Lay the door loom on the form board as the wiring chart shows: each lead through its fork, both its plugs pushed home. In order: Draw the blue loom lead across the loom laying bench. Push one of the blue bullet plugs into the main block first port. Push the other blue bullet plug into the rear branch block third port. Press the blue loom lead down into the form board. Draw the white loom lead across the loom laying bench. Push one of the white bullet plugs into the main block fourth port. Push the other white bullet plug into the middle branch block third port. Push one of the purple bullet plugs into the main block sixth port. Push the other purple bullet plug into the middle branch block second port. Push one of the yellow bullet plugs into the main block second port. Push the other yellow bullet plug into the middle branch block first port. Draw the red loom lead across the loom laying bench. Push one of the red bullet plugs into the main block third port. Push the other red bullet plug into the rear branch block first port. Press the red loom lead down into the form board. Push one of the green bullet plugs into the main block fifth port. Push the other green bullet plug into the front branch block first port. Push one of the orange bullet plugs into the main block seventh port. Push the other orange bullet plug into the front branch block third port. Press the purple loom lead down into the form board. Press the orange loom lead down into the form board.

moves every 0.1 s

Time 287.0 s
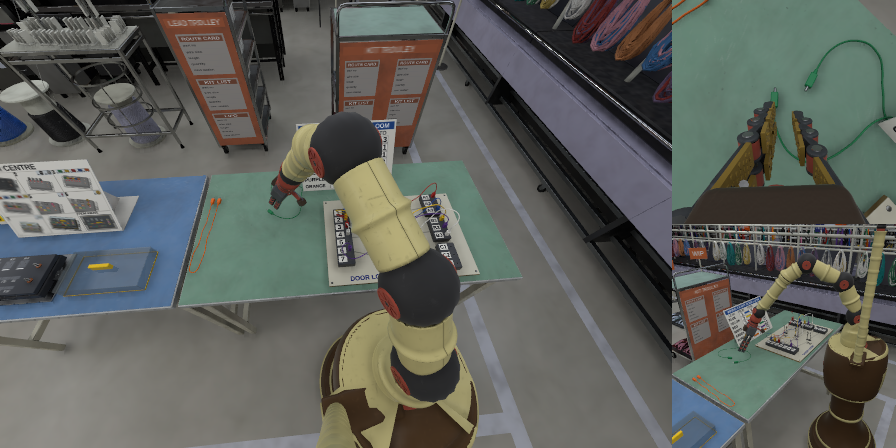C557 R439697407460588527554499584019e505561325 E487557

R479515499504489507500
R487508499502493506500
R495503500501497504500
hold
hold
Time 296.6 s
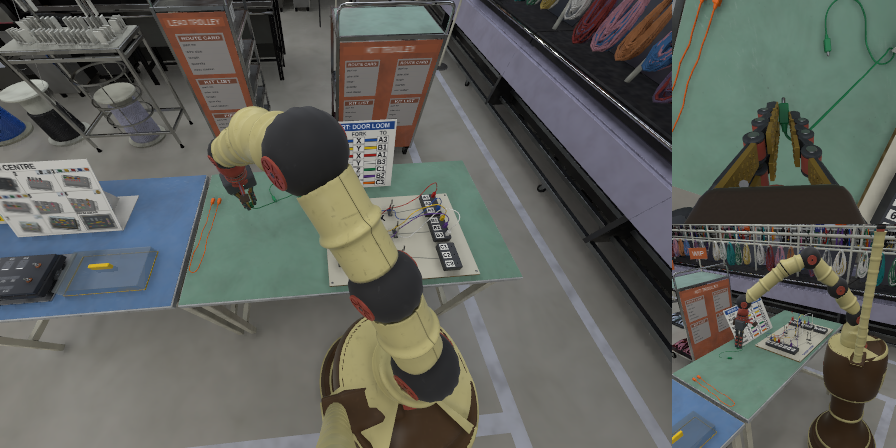C557 R423670387493598517591500541011e492549312 E487557

R494441462495527499500
R496439463496528499500
R497439464497528499500
R497440464497530500500
R498442463497534500500
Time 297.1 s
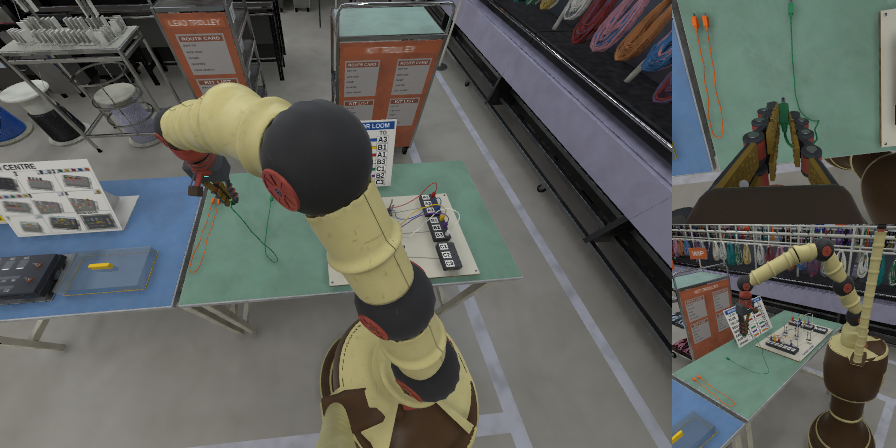C557 R420644371500599515600500498011e497539298 E487557

R501445462496539500500
R514464467494543502500
R530487477493545504500
R549506488491541505500
R560513497491534507500
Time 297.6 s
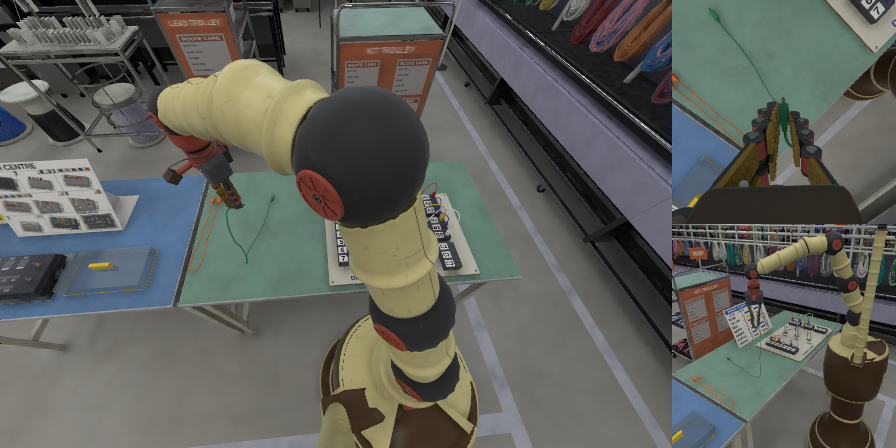C557 R433632358501600502569501428011e507532291 E487557

R565518502492527508500
R564520504493523509500
R561524504493520511500
R558527505493517513500
R555533507494515514500
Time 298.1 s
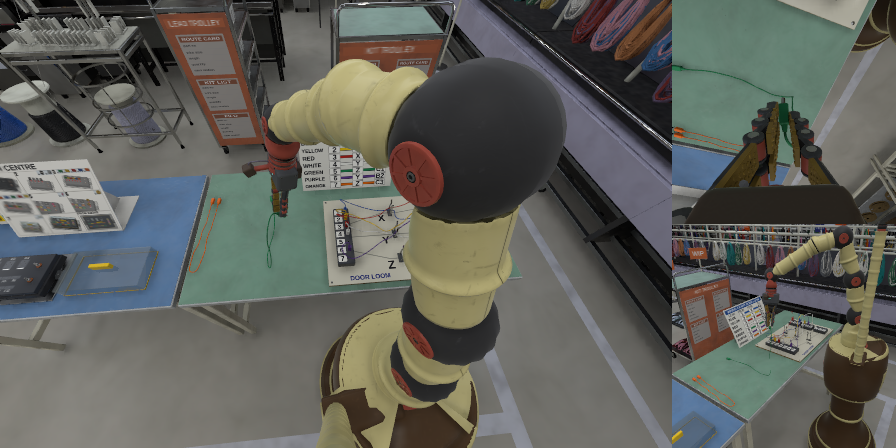C557 R463645360479597492538500407011e524526287 E487557

R552537507494513515500
R549539507494511517500
R548540507495509518500
R547539507496510518500
R547538506496510518500
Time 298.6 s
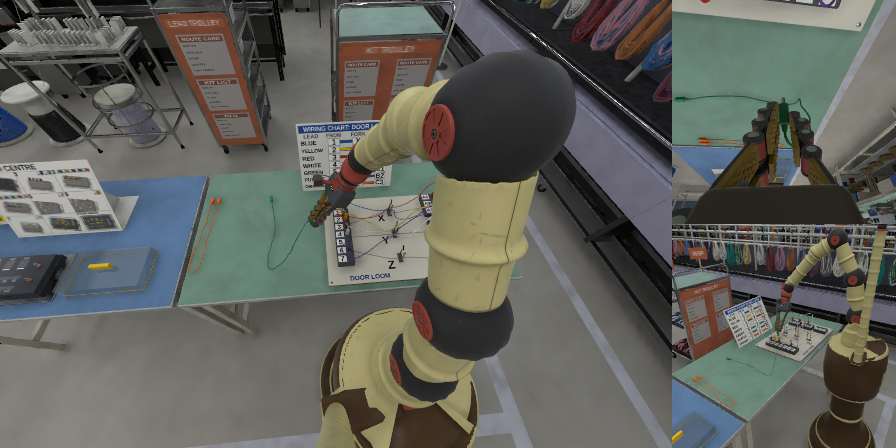C557 R487666364448584490519500402011e534530298 E487557

R549533506497511518500
R551529505498512519500
R551525504499512519500e543527542
R550525504500512519500e548532543
R542529504500510516500e546537542
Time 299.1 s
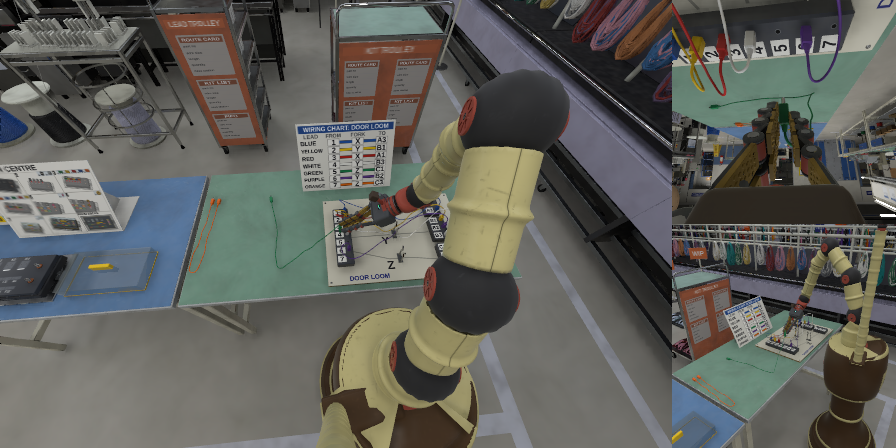C557 R512681366421561502498501400011e554543318 E487557

R531535502500508512500e539542540
R515536500500504506500e525536533
R504532499e513529526
R498522498e504518517
R498512498
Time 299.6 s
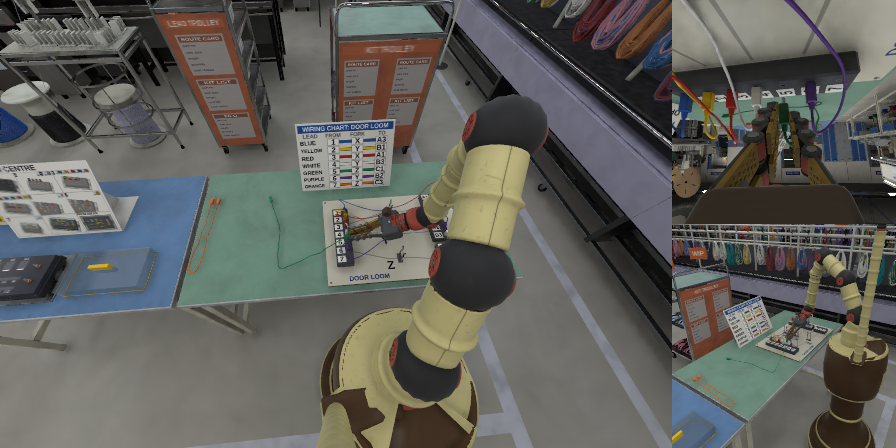C557 R517697366416554506493500400011e566558332 E487557

R500504499
hold
hold
hold
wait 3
R498498498
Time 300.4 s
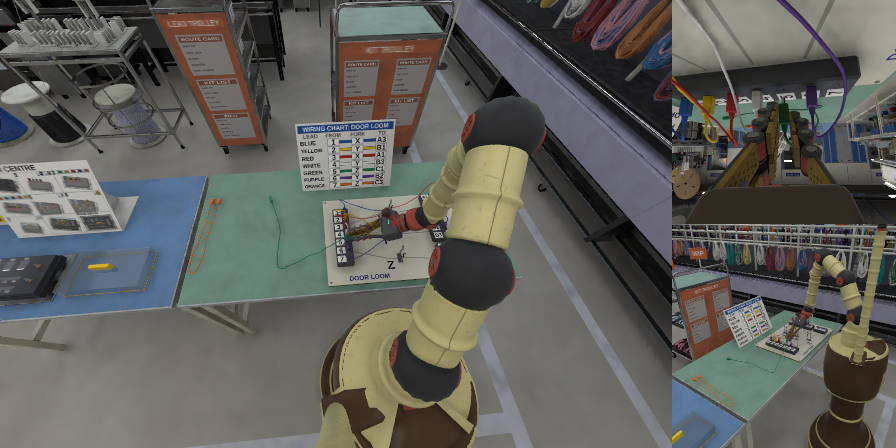C557 R518697367416555506493500400011e567559334 E487557

hold
R498499499
hold
hold
hold
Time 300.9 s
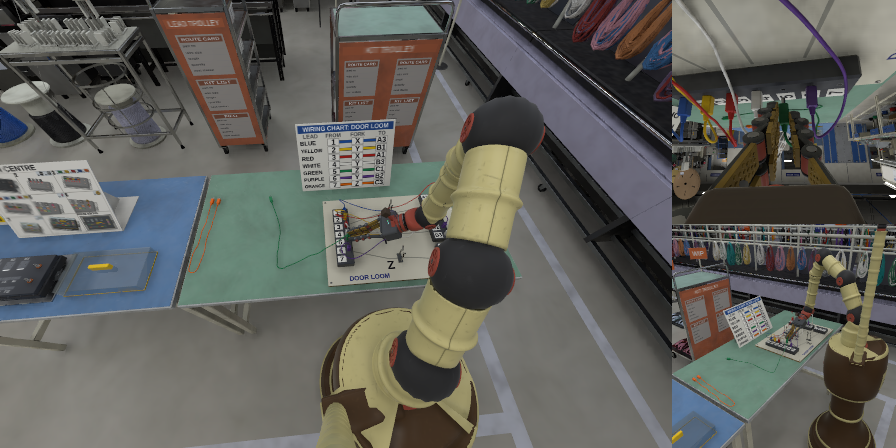C557 R517698367416555506493500400011e566559334 E487557

R501501498
R503505499
R501506499
R498506499
R497504499
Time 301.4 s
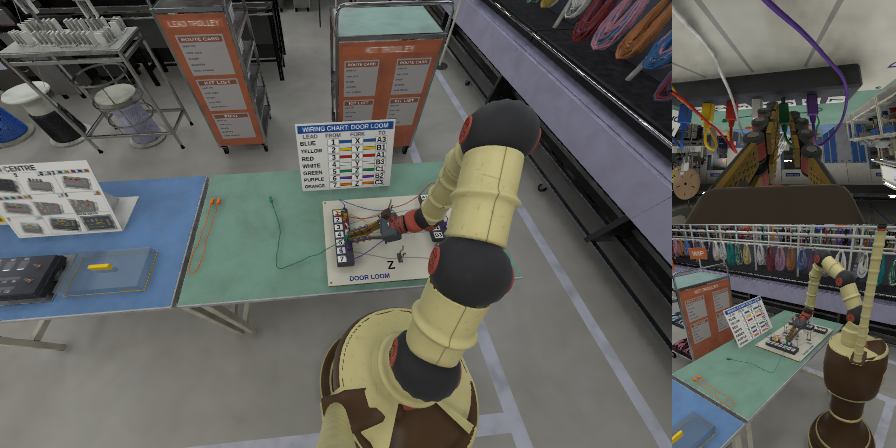C557 R517700367416555506493500400011e567562335 E487557

R498503499
R499502499
hold
hold
R498502499
R498504499
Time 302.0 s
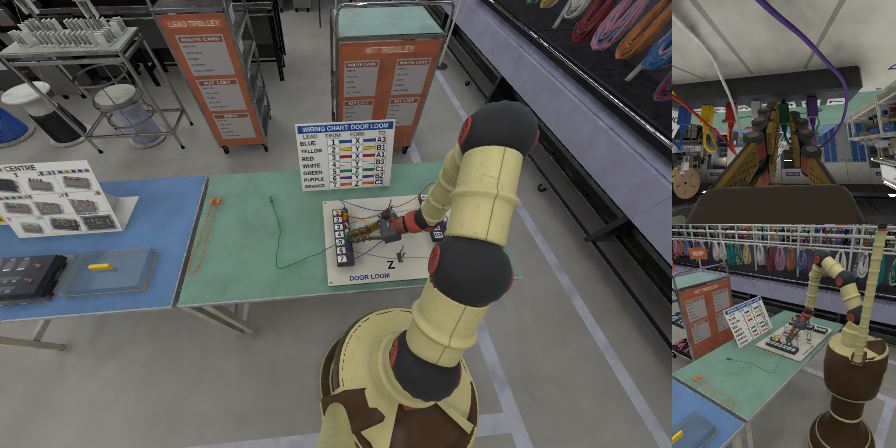C557 R517701367416554506493500400011e567563336 E487557

R497506499
R497507499
R496508499
R496508499
R496509499
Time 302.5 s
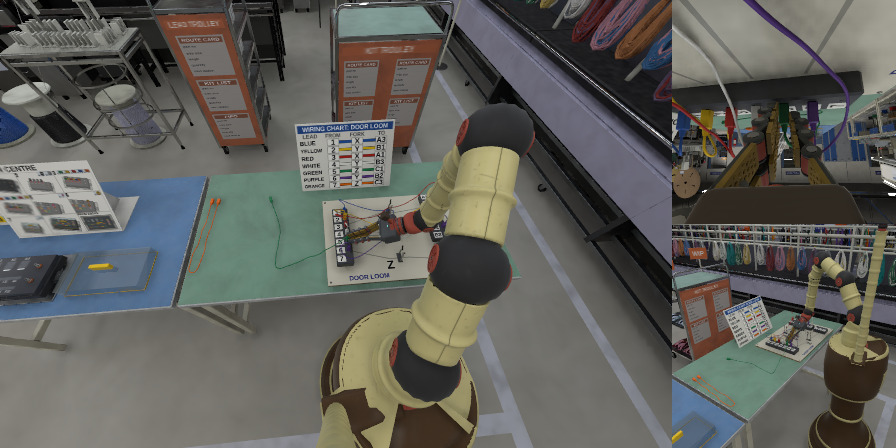C557 R517703367416553506493500400011e567565338 E487557

R495511499
R499499499500500499500
R498499499
hold
hold
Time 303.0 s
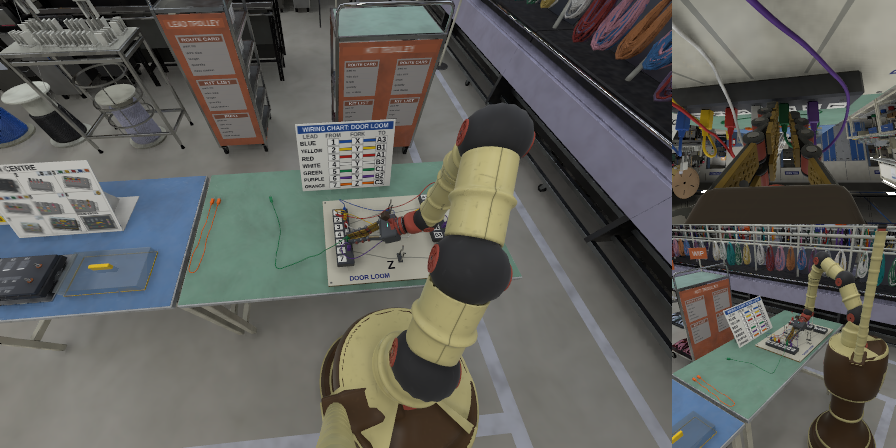C557 R517703367416554505494500400011e568564338 E487557

hold
hold
R498499498500501499500
R498500498
hold
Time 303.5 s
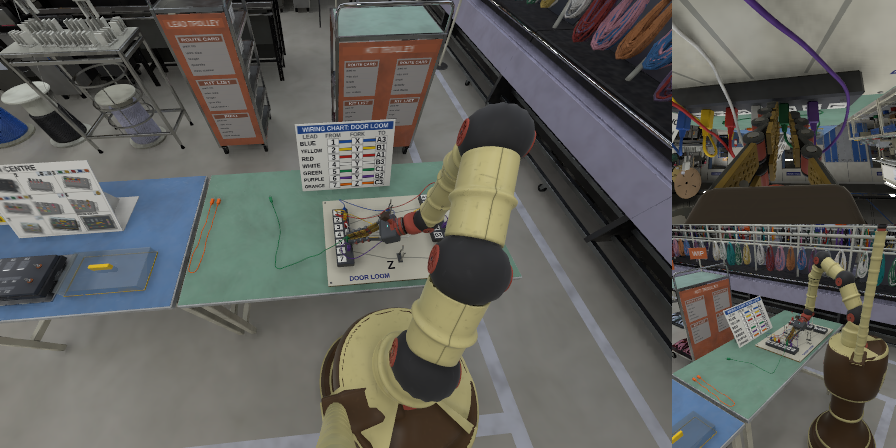C557 R517703367416554506493500400011e567564337 E487557

hold
R499498499
hold
hold
hold
R499499499501500500510
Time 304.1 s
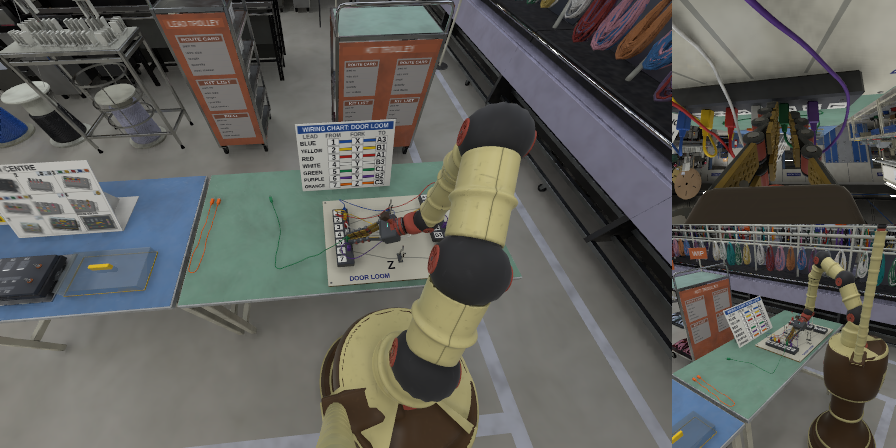C557 R517703367416554506493500400011e567564337 E487557

R499499499500500500507
R499499499500500500500
hold
hold
hold
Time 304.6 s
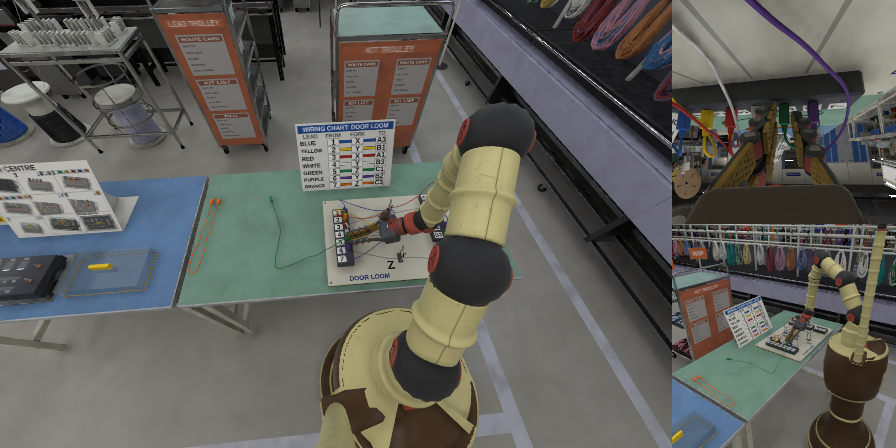C557 R517703367416554506493500400019e568564337 E487557

R502497498
R508494498
R514487498500499499500
R515474498499498498500
R509462500499495496500
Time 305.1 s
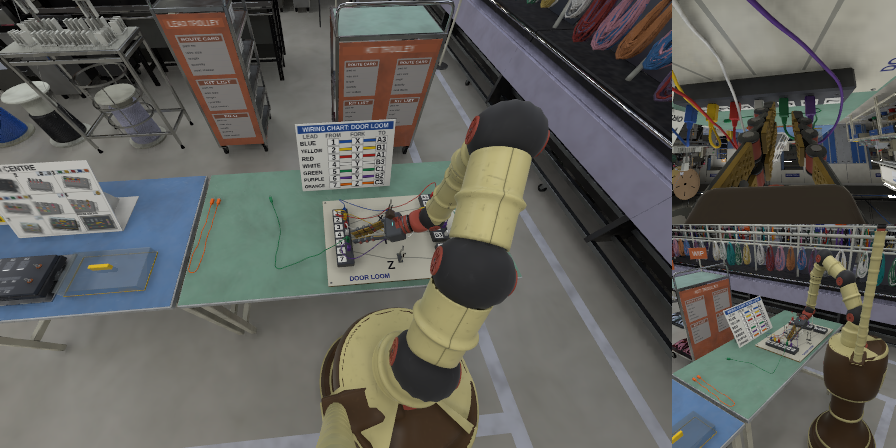C557 R522698366417555505494500400019e569559332 E487557

R497454504500489491500
R484454508501482486500
R475458512502478483500
R469467515503476482500
R463476519505475482500
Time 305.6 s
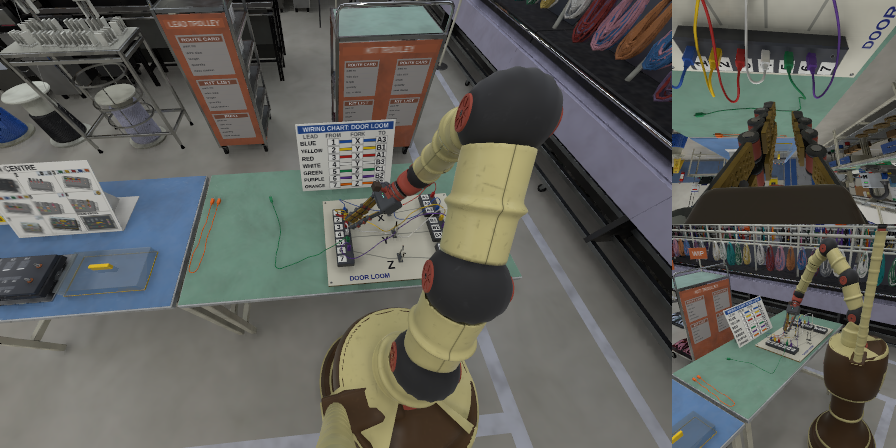C557 R515677372434573484524500403019e552542320 E487557

R458484523506476482500
R453488526508477484500
R449490527509477485500
R447492528511477486500
R446495530513476486500
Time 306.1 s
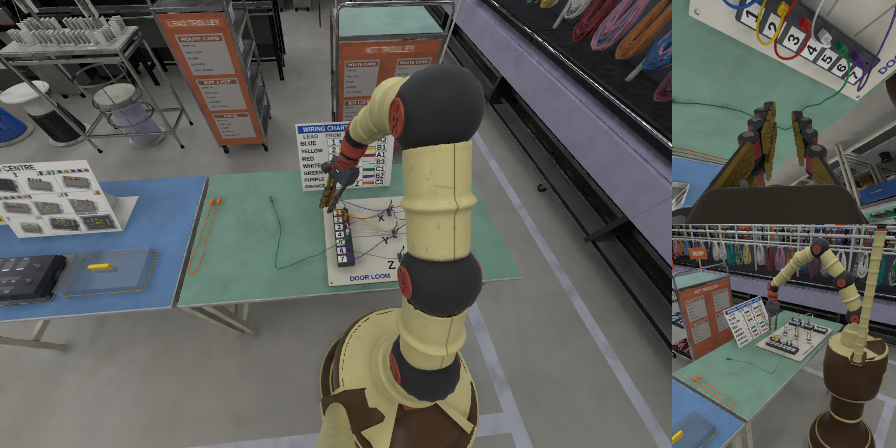C557 R491672385469591474562499421019e530543322 E487557

R446498531516474486500
R447502531518472487500
R449507530519472488500
R453512529520473491500
R456516526520474493500
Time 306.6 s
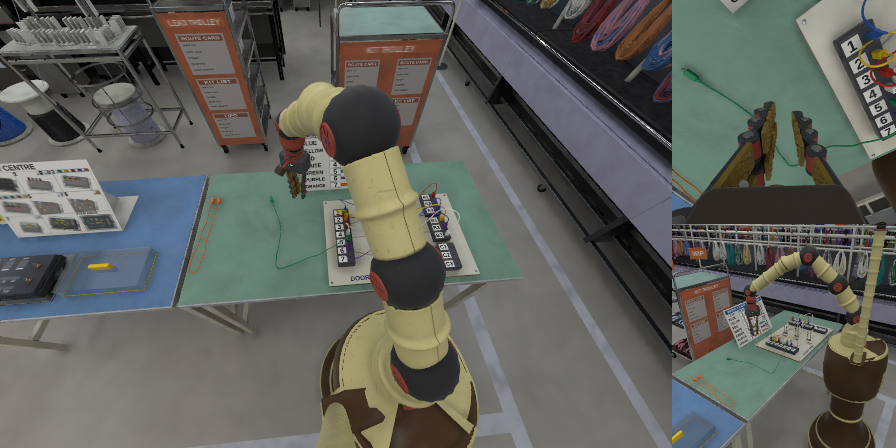C557 R465675402500600496591499459019e508551325 E487557

R459519525520475495500
R462522523520477497500
R464524522519478499500
R467524521518479500500
R469525520517480501500
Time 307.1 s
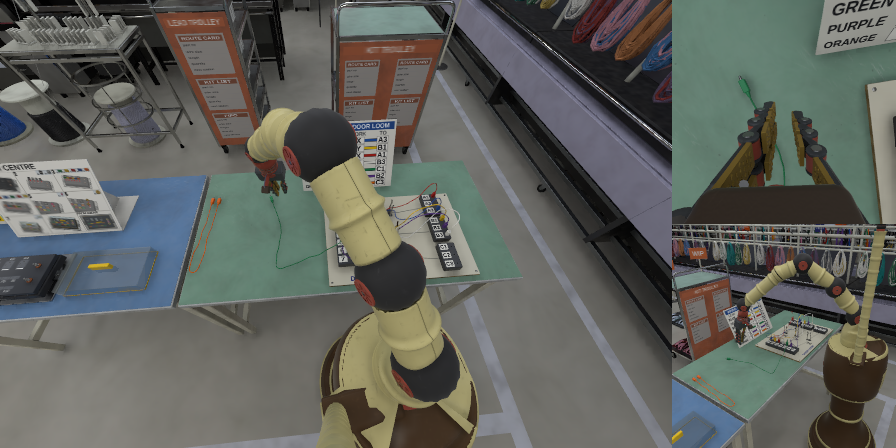C557 R445686415501596529600499499019e495559325 E487557

R472526518516481502500
R474526516515481503500
R477526515514482504500
R481524512512485504500
R487517508508489504500
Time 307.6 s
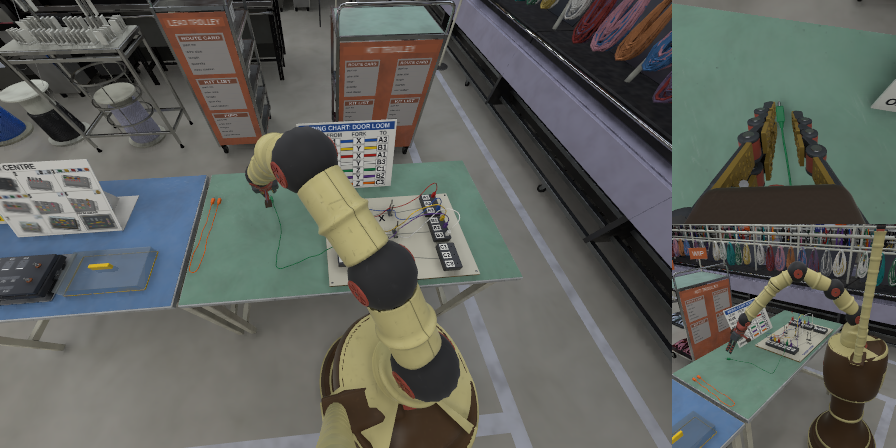C557 R430700424486586549596499530019e489569328 E487557

R493509504505493503500
R500503501
hold
R503499499
hold
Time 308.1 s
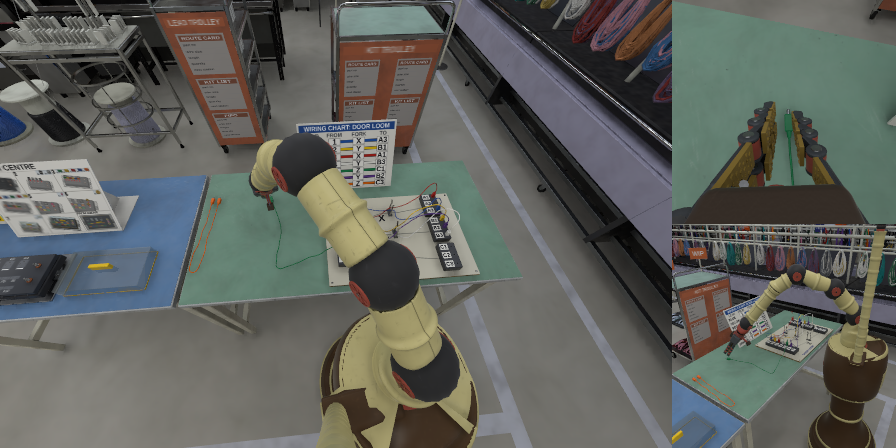C557 R428702425480583552593500536019e488571329 E487557

hold
hold
R504499499
R505499499
hold
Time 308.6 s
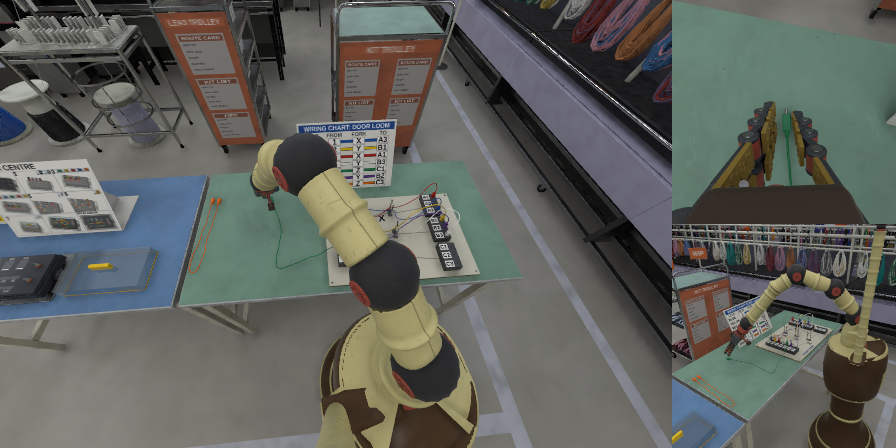C557 R428703426481583552594500535019e489571329 E487557

hold
hold
R502503497
R504508496501501500500
R504516495501502500500
R503519496501502501500e492519506
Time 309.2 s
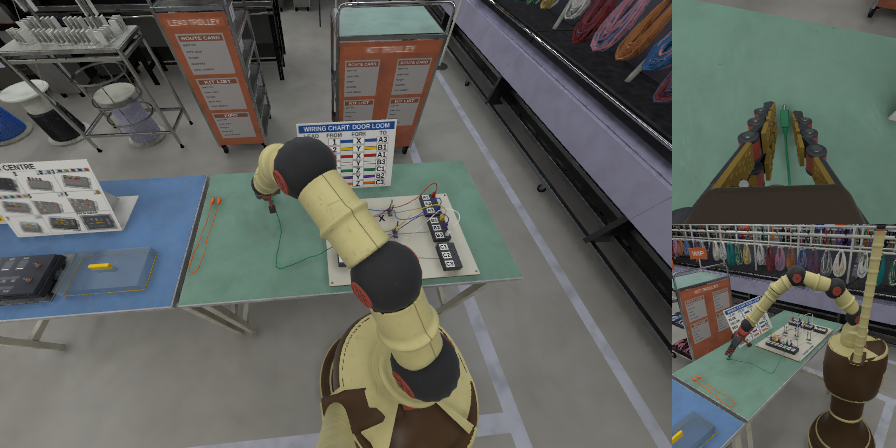C557 R429707425481583553594499534019e488574329 E487557

R502518497
R502514498
R502507499
R502503498
hold
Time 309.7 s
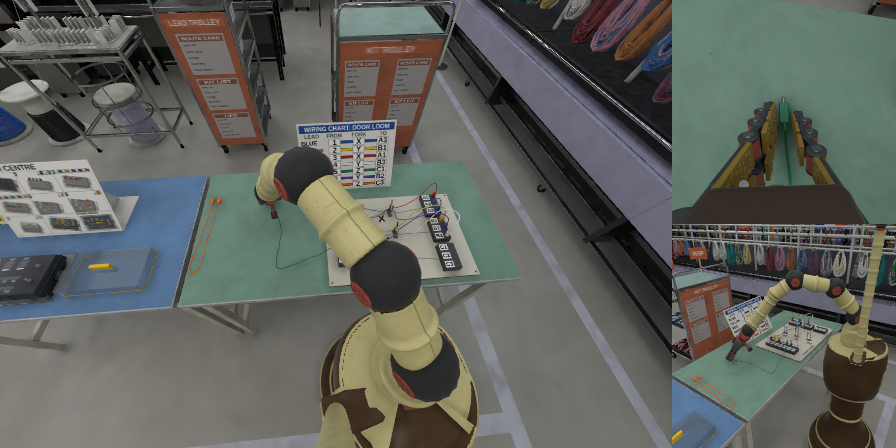C557 R429714424481583553594500533019e487579330 E487557

hold
R502499499500500500481
hold
R502500499
hold
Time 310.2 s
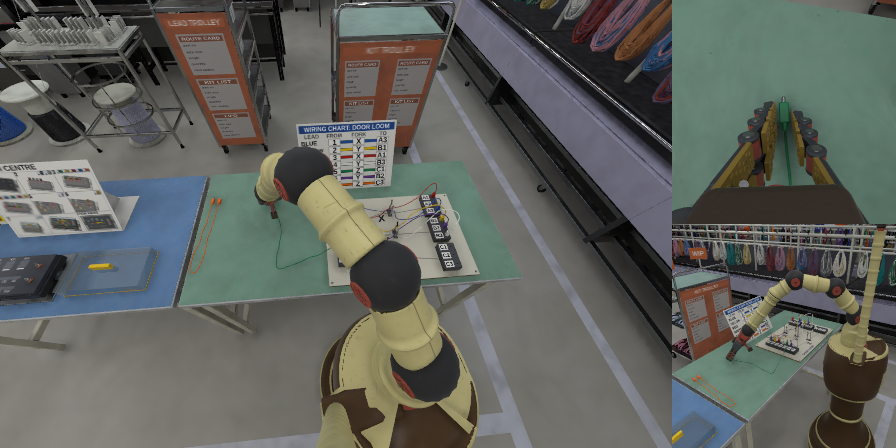C557 R429714425481583553594500533018e487580331 E487557

hold
hold
hold
hold
hold
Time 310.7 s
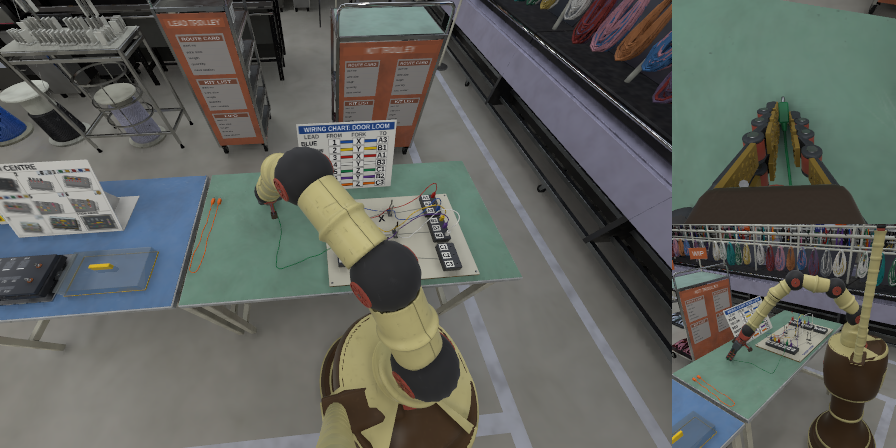C557 R429714425481583553594500533012e487580331 E487557

hold
hold
hold
hold
hold
R502491499497501498500
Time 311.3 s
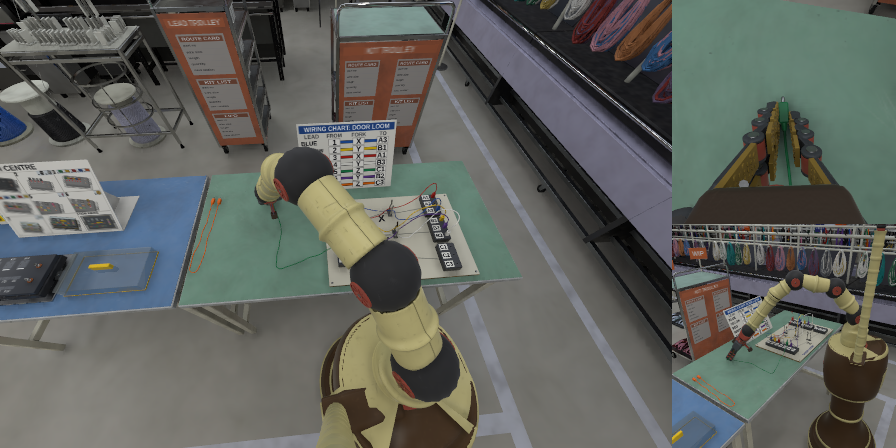C557 R429714425481583553594500533011e487580331 E487557

R503484499493501497500
R502477499491500496500
R502476497490500496500
R501472497490500497500
R502471496489501497500
